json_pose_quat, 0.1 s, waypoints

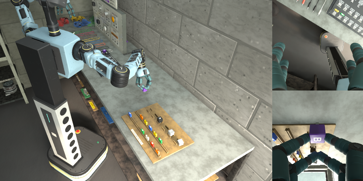R 242 -526 975, -23 -41 -88, 87 -50 0, 19, tips 19 -18 129, 19 18 130, -19 5 126, -19 -5 126. L 402 269 1261, 0 0 -100, 0 -100 0, 112, tips 19 66 131, 19 -66 131, -19 -66 131, -19 66 131. Base. Camera -733 -1023 1828, 67 39 -63, 51 -86 1
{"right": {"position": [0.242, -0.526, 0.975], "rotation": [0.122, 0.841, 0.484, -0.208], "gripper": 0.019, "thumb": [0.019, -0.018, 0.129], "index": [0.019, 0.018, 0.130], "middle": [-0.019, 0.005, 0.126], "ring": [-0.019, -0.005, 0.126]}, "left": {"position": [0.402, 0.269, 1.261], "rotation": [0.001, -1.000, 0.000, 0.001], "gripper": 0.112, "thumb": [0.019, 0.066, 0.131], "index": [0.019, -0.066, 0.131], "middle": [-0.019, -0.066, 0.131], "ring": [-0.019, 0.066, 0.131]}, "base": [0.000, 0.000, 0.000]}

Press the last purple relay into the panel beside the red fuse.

{"right": {"position": [0.298, -0.447, 0.974], "rotation": [0.119, 0.842, 0.484, -0.206], "gripper": 0.005, "thumb": [0.019, 0.012, 0.113], "index": [0.019, -0.026, 0.098], "middle": [-0.019, -0.025, 0.103], "ring": [-0.019, 0.026, 0.101]}, "left": {"position": [0.401, 0.270, 1.261], "rotation": [0.000, -1.000, 0.000, 0.001]}}
